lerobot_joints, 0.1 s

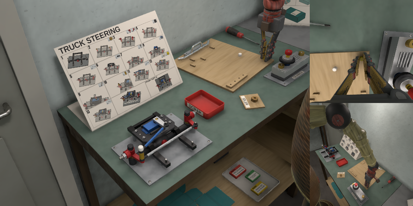R joints 24 38 38 76 0 28 -126, 576 -246 912, -1 0 -100, -98 -20 1, 12. Torso joints 415. Base. Camera -200 773 1621, 68 -40 -61, -55 -83 -7
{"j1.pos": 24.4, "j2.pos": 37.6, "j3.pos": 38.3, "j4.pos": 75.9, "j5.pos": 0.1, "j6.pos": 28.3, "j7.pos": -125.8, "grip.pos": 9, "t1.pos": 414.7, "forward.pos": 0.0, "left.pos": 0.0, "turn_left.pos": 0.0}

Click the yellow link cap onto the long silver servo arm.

{"j1.pos": 24.4, "j2.pos": 36.4, "j3.pos": 38.1, "j4.pos": 76.6, "j5.pos": 0.1, "j6.pos": 29.1, "j7.pos": -125.8, "grip.pos": 0, "t1.pos": 414.7, "forward.pos": 0.1, "left.pos": 0.0, "turn_left.pos": 0.0}
